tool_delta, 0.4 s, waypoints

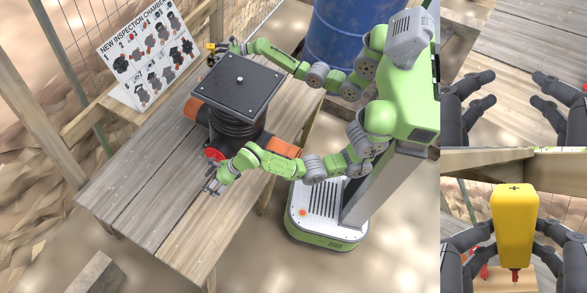R -42 1208 1347, -97 24 0, 1 1 100, 35, tips 19 -24 146, 18 27 146, -18 26 146, -18 -24 146. L -37 1195 624, -57 82 2, 17 10 98, 45, tips 19 30 147, 18 -31 146, -18 -31 147, -18 31 147. Base. Camera 1474, 0 83 55, 100 0 0

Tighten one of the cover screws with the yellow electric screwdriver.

R519497447495501501485t499540477i500445463m500445464r500552466 L500500500500500500501t500499500i500500501m500500500r500500500 B500500500
